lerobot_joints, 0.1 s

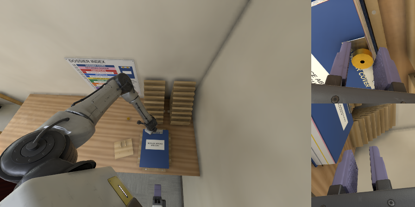R joints -49 10 -20 97 -30 38 -77, 103 -68 159, 77 63 -9, 7 6 100, 20. L joints 66 31 -136 96 48 -41 -164, 341 210 87, 0 0 -100, 98 19 0, 34. Torso joints 600. Base. Head 42 62. Camera 208 43 950, 35 31 -88, 67 -74 0
{"right_j1.pos": -49.4, "right_j2.pos": 10.1, "right_j3.pos": -20.0, "right_j4.pos": 97.2, "right_j5.pos": -29.8, "right_j6.pos": 38.0, "right_j7.pos": -76.7, "right_grip.pos": 22, "left_j1.pos": 65.9, "left_j2.pos": 30.6, "left_j3.pos": -136.1, "left_j4.pos": 96.1, "left_j5.pos": 48.3, "left_j6.pos": -40.8, "left_j7.pos": -164.2, "left_grip.pos": 36, "t1.pos": 599.7, "forward.pos": 0.0, "left.pos": 0.0, "turn_left.pos": 0.0, "pan.pos": 41.9, "tilt.pos": 62.0}

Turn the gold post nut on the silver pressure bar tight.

{"right_j1.pos": -49.4, "right_j2.pos": 10.0, "right_j3.pos": -20.0, "right_j4.pos": 97.2, "right_j5.pos": -29.8, "right_j6.pos": 38.0, "right_j7.pos": -76.7, "right_grip.pos": 22, "left_j1.pos": 65.3, "left_j2.pos": 31.1, "left_j3.pos": -135.2, "left_j4.pos": 96.3, "left_j5.pos": 47.5, "left_j6.pos": -41.1, "left_j7.pos": -162.3, "left_grip.pos": 43, "t1.pos": 599.7, "forward.pos": -0.1, "left.pos": -0.1, "turn_left.pos": 0.0, "pan.pos": 41.9, "tilt.pos": 62.0}
